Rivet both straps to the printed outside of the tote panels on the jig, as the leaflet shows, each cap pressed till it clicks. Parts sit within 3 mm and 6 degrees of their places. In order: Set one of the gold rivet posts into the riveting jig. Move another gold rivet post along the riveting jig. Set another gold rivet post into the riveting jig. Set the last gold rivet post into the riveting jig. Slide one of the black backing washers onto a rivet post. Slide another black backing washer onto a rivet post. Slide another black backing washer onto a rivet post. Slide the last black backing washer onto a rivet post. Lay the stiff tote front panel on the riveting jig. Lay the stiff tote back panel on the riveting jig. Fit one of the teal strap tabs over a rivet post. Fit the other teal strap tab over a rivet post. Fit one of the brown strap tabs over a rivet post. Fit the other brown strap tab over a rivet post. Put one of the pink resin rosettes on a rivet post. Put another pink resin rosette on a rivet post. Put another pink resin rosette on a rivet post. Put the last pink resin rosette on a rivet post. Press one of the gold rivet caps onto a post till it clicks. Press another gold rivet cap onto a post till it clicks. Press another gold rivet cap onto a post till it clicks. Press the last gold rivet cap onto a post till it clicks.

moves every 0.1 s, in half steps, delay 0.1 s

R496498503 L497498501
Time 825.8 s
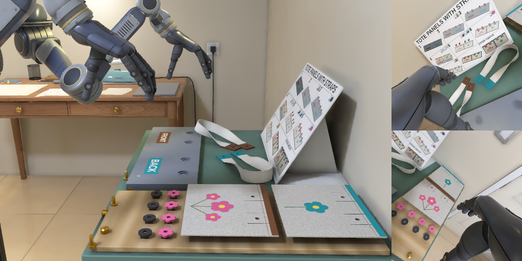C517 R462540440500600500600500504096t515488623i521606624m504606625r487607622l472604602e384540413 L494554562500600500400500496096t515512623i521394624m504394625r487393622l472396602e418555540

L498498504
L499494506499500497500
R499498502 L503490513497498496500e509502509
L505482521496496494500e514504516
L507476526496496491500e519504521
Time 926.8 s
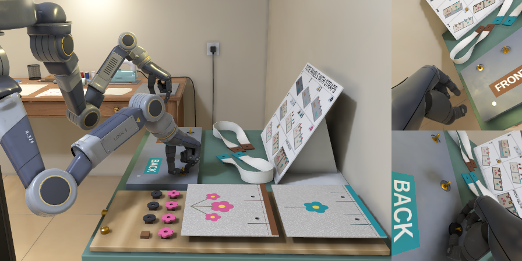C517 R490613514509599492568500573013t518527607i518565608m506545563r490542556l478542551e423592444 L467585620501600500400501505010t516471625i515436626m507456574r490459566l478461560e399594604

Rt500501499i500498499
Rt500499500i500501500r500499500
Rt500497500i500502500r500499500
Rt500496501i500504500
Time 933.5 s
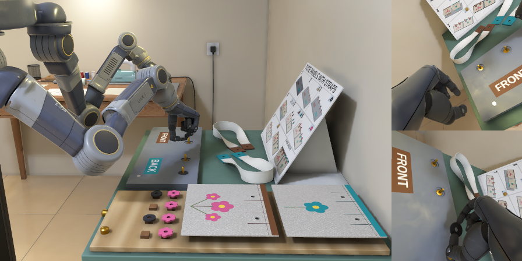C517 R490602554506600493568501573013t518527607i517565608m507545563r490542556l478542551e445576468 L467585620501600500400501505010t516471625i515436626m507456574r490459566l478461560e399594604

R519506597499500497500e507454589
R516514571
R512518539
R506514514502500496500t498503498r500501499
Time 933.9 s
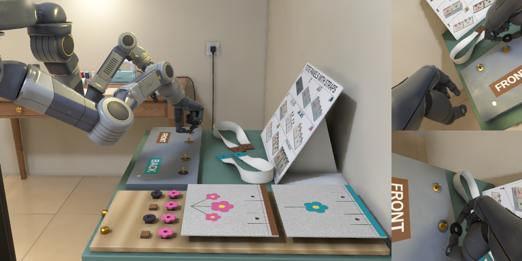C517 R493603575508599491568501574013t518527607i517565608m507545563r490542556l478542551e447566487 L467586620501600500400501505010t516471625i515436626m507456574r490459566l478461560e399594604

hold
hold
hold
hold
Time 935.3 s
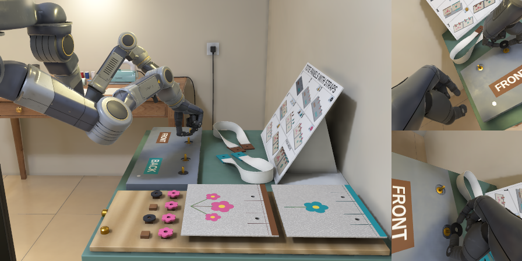C517 R493607578509599492568500574013t517527607i517565608m507545563r490543556l478542551e446567488 L467585620501600500400501505010t516471625i515436626m507456574r490459566l478461560e399594604

R499518497
R499520497
R499520497
R498516499
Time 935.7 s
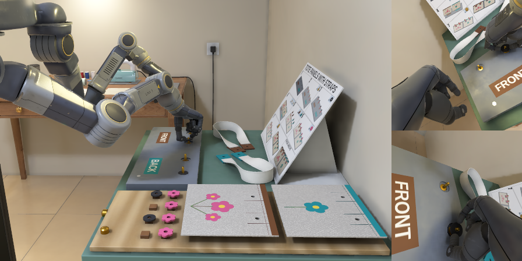C517 R493612577509599492568500574013t517527607i517565608m507545563r490543556l478542551e445569488 L467585620501600500400501505010t516471625i515436626m507456574r490459566l478461560e399594604

hold
R496500500t499502499i501495498
Rt500501499i500498499
Rt500499500i500501500
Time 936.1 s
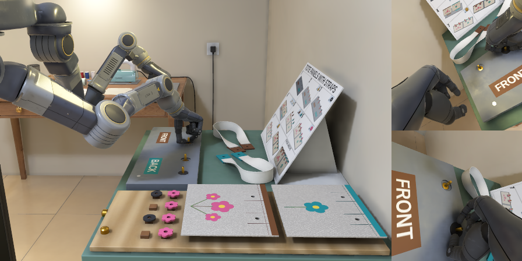C517 R493613578509599492568500573013t517527607i517565608m507545563r490543556l478542551e444569488 L467585620501600500400501505010t516471625i515436626m507456574r490459566l478461560e399594604

Rt500498500i500503500
Rt500496501i500504500
R498498499t499495500i499505501
Rt500497500i499505501
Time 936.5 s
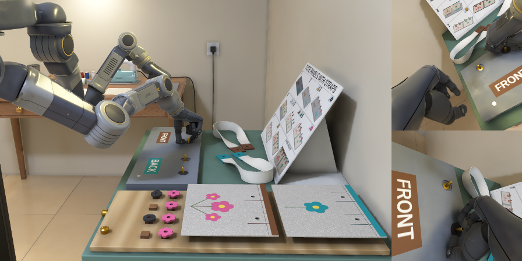C517 R493613578509599492568500574017t517524607i517568608m507545563r490543556l478542551e444569488 L467585620501600500400501505010t516471625i515436626m507456574r490459566l478461560e399594604

hold
hold
hold
R496476496i500502501
R492456485t500501500
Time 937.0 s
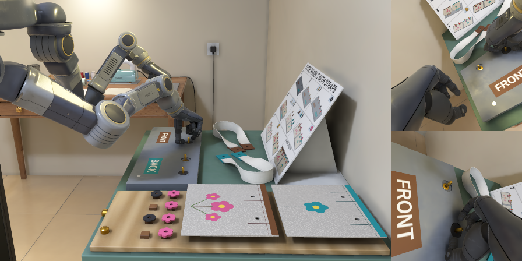C517 R493613578509599492568500574021t517522607i517571608m507545563r490543556l478542551e444569488 L467585620501600500400501505010t516471625i515436626m507456574r490459566l478461560e399594604

R487454454i500500499m500499504r500499504l500499503
R482468420501500503500t500501499i500498499m500499506e506524429
R482482402m500500506r500498507l501498506e499534417
R482490397501500503500m500500506l500499503e487540418
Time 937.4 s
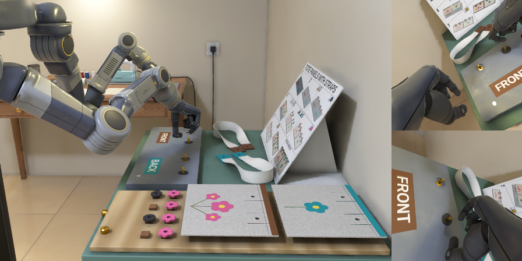C517 R490605568509599492568500573020t517523607i517572608m507544566r490542559l478541553e446572479 L467585620501600500400501505010t516471625i515436626m507456574r490459566l478461560e399594604

R482496397503500504500m500500505r500500503e478540420
R483500400m500500504r500500502l500500502
R482502397500500504500r500500502
R482500397r500500502
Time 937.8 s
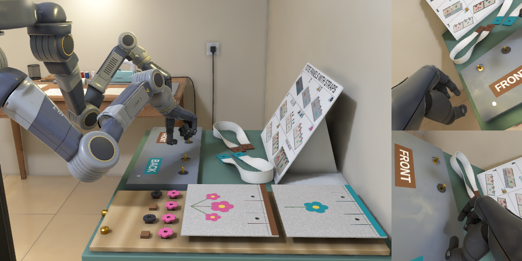C517 R487603546508600495568499573019t517523606i517571608m507544573r490541564l478540557e441581461 L467585620501600500400501505010t516471625i515436626m507456574r490459566l478461560e399594604

R484500398501500503500r500500502l501500501
R484500398l501500501
R482500397501498503500e444526445
R482500397l500499501e442522451
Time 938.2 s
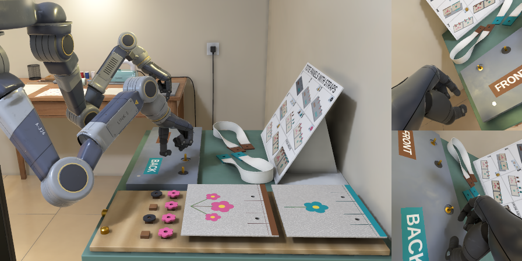C517 R484603523506600496568499573019t517523606i517571608m507544574r490541566l479540559e429589447 L467585620501600500400501505010t516471625i515436626m507456574r490459566l478461560e399594604

R482502397500500504500e439522461
R482502397
R485500396501500503500
R485500396503500504500
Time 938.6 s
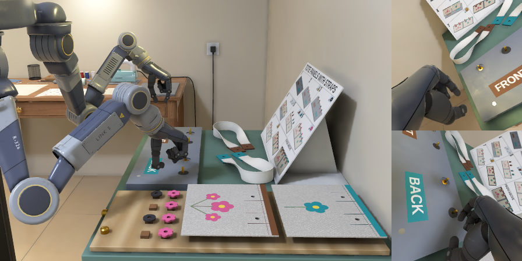C517 R480604501504600497568500573019t517523606i517571608m507544574r490541566l478539560e415595438 L467585620501600500400501505010t516471625i515436626m507456574r490459566l478461560e399594604

R482500397
R484500398501500503500
R484500398
R484500398501500503500e471500481
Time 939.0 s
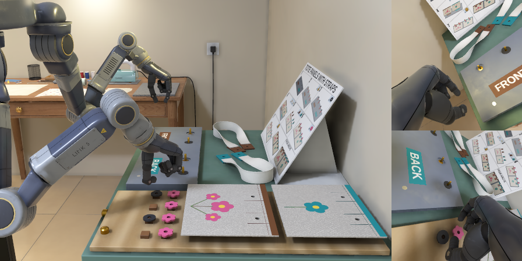C517 R477603478502600499568499573019t517523606i517571608m507544574r490541566l478539560e403598436 L467585620501600500400501505010t516471625i515436626m507456574r490459566l478461560e399594604

R483504400e475496479
R485508405501500503500
R487514431501500503500
R492518458
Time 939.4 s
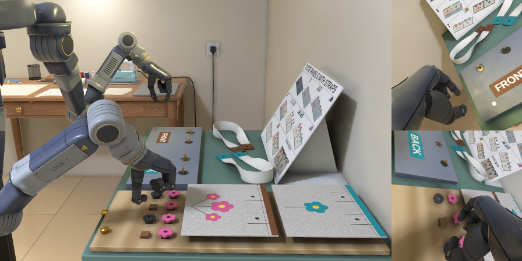C517 R474604456501600500568499573019t517523606i517571608m507544574r490541566l478539560e396598432 L467585620501600500400501505010t516471625i515436626m507456574r490459566l478461560e399594604

R496512482
hold
hold
hold
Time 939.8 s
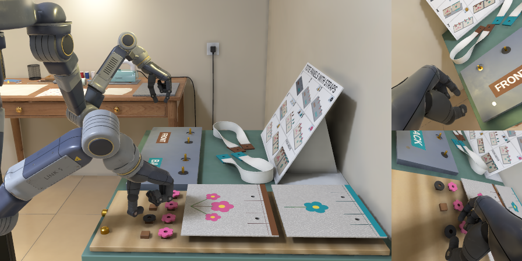C517 R473607451500600500568500573019t517523606i517571608m507544574r490541566l478539560e394599433 L467585620501600500400501505010t516471625i515436626m507456574r490459566l478461560e399594604

hold
hold
R499500502
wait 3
R496510498
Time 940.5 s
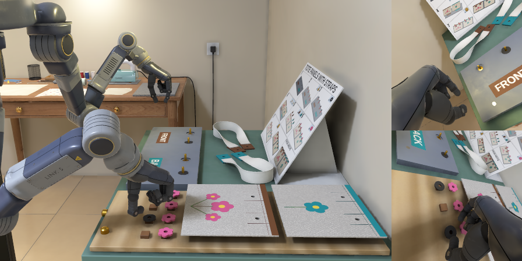C517 R473607451500600500568500573019t517523606i517571608m507544574r490541566l478539560e395599433 L467585620501600500400501505010t516471625i515436626m507456574r490459566l478461560e399594604

R496522498
R498524499
R498520499
R498512499
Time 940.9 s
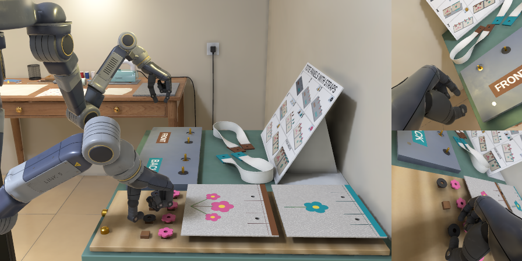C517 R473611451500600500568500573019t517523606i517571608m507544574r490541566l478539560e393600435 L467585620501600500400501505010t516471625i515436626m507456574r490459566l478461560e399594604

hold
hold
Rt501504500i501495500
Rt501505500
Ri501495500
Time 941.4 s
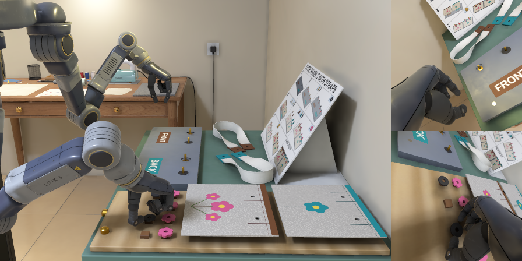C517 R473613451500600500568500573018t517524606i517569608m507544574r490541566l478539560e392600436 L467585620501600500400501505010t516471625i515436626m507456574r490459566l478461560e399594604

Ri500495500
Rt500498500i500499499
Rt499500499i500497498r500500499l501501499
Rt500503499i501496498m500500497r500500497l501500497
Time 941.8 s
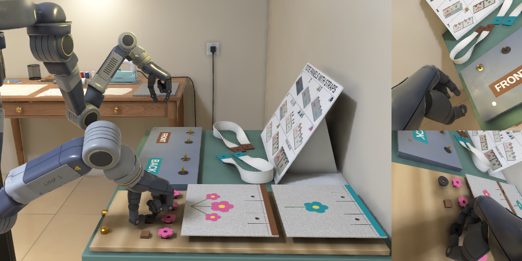C517 R473612451500600500568500573013t518526607i517565608m507544574r490541566l478539560e392600436 L467585620501600500400501505010t516471625i515436626m507456574r490459566l478461560e399594604

Rt500505499i501495499l501500497
Rm500500497r500500497l501500497
Ri501494498m500500497r500500497l501501497
Rt500504498m500500497r500500497
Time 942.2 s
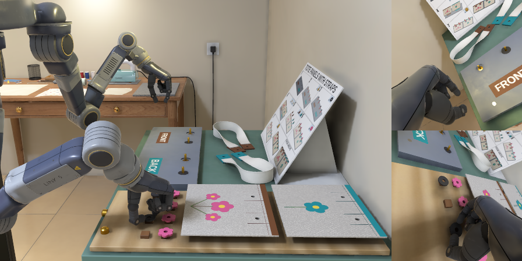C517 R473612451500600500568500573013t517527607i518565608m507544571r490540563l479539556e392600436 L467585620501600500400501505010t516471625i515436626m507456574r490459566l478461560e399594604

Rm500500497r500500497l500500498
Rm500500497r500500497l500500498
R497496501
R498478504m500500497r500501497l500501498
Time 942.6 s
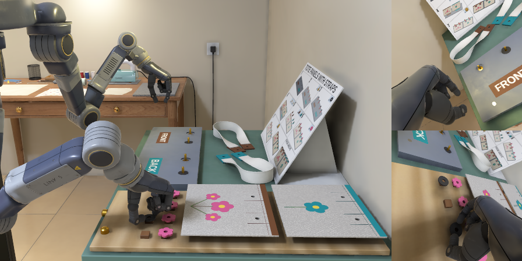C517 R473612451500600500568500573012t518527607i518565608m507544567r490540560l479540553e392600436 L467585620501600500400501505010t516471625i515436626m507456574r490459566l478461560e399594604

R501458512
R507454539
R514460570499500497500m500501498r500501499l500501499
R519474588497500496500
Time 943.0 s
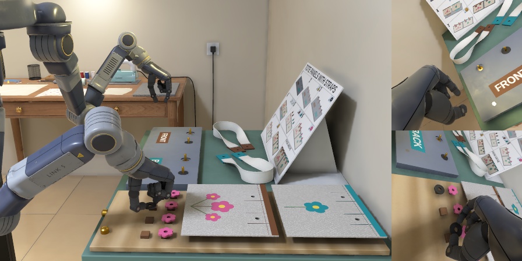C517 R473606453500600499568500573012t518527607i518565608m507544564r490541557l479541551e396598433 L467585620501600500400501505010t516471625i515436626m507456574r490459566l478461560e399594604

R520488595
R519496597499500497500r499501499e539490502
R517498596497500496500
R518498594497500496500
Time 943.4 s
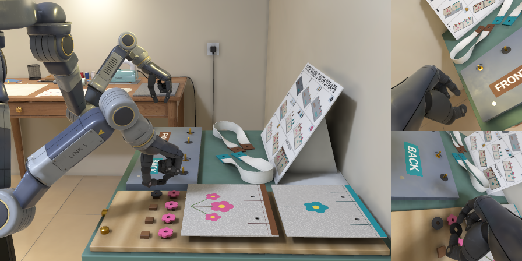C517 R478602476502600498568500573013t518527607i518565608m507545562r490542556l478541551e405596433 L467585620501600500400501505010t516471625i515436626m507456574r490459566l478461560e399594604

R520500595497500496500
R520500595498500495500
R520500595
R518498594499500497500
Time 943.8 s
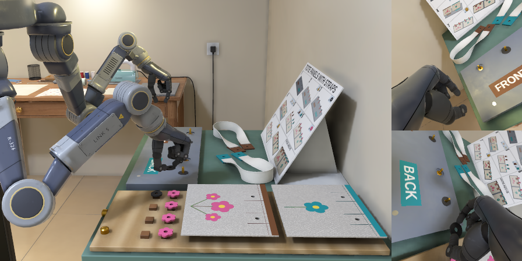C517 R483602497504600495568501573013t518527607i518565608m507545562r490542556l478542551e417593436 L467585620501600500400501505010t516471625i515436626m507456574r490459566l478461560e399594604

R518498594497500496500
R521500593498500495500e561470539
R521500593498500495500
R519502592
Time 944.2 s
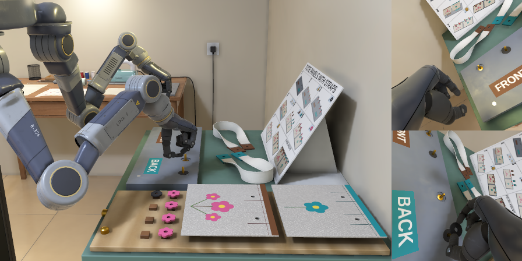C517 R488602519506600493568501573013t518527607i518565608m507545562r490542556l478542551e432587445 L467585620501600500400501505010t516471625i515436626m507456574r490459566l478461560e399594604

R518506585499500497500
R514514561499500497500
R510518534
R504512511501500498500
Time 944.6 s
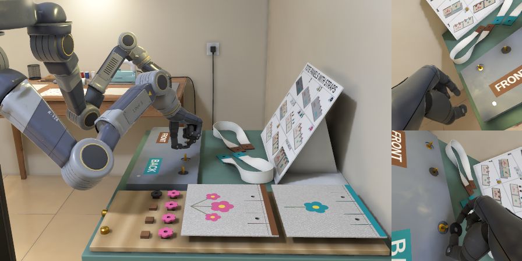C517 R492603538508599491568501573013t518527607i518565608m507545562r490542556l478542551e440581456 L467586620501600500400501505010t516471625i515436626m507456574r490459566l478461560e399594604

hold
hold
R499500497501500498500
hold
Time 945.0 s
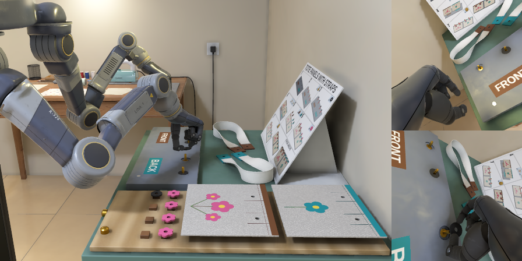C517 R492605539508599492568500573013t518527607i518565608m507545562r490542556l478542551e440582457 L467585620501600500400501505010t516471625i515436626m507456574r490459566l478461560e399594604

hold
R493504496
R488510496
R493514496
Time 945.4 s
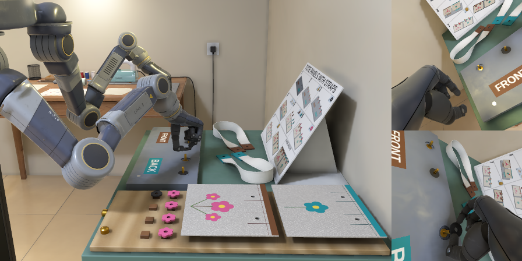C517 R492606539509599492568500573013t518527607i518565608m507545562r490542556l478542551e440582457 L467585620501600500400501505010t516471625i515436626m507456574r490459566l478461560e399594604

R496516498
R499520497
R499520497
R499518497
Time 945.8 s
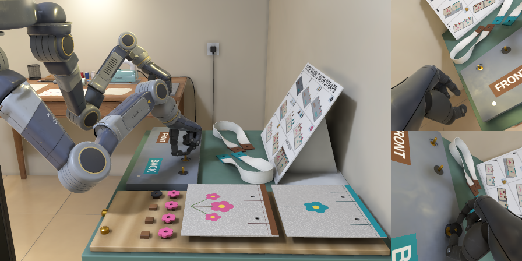C517 R491609539509599492568500573013t518527607i518565608m507545562r490542556l478542551e438584457 L467585620501600500400501505010t516471625i515436626m507456574r490459566l478461560e399594604

R499516497
R498510499
R497502501t499502499i501495497
Rt499501499i500498499
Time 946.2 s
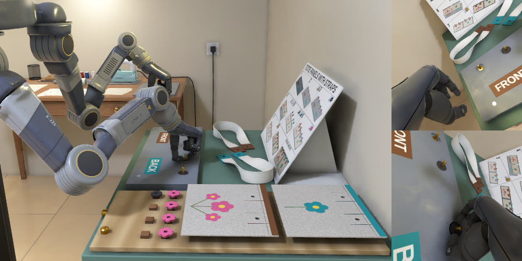C517 R491613539509599492568500573013t518527607i518565608m507545562r490542556l478542551e436585456 L467585620501600500400501505010t516471625i515436626m507456574r490459566l478461560e399594604

Rt500499500i500501500
Rt500498500i500503500
R496498498t500496500i500504501
Rt499495500i499505501
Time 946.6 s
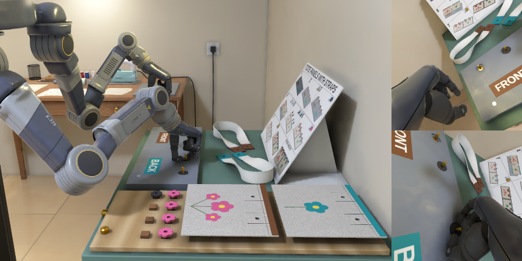C517 R491613539509599492568500573014t518526607i518565608m507545562r490542556l478542551e436585457 L467585620501600500400501505010t516471625i515436626m507456574r490459566l478461560e399594604

Rt499498500i499506500m500499505r500500503l500499503
Rm500498507r500499504
Rm500499508r500498507l501498506
Rm500500506r500500504l500499503
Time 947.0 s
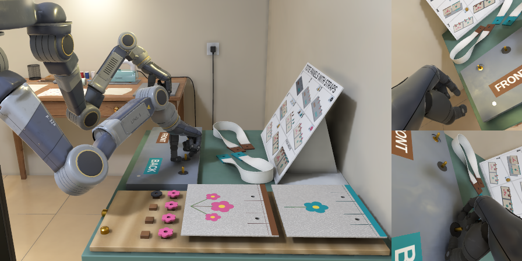C517 R491613539509599492568500573020t517523607i517572608m507544567r490542558l478541553e436585456 L467585620501600500400501505010t516471625i515436626m507456574r490459566l478461560e399594604

Rm500500504r500500504l500500502
Ri500500499m500500503l500500502
Rr500500502
Ri500499500r500500502
Ri500499500l501500502
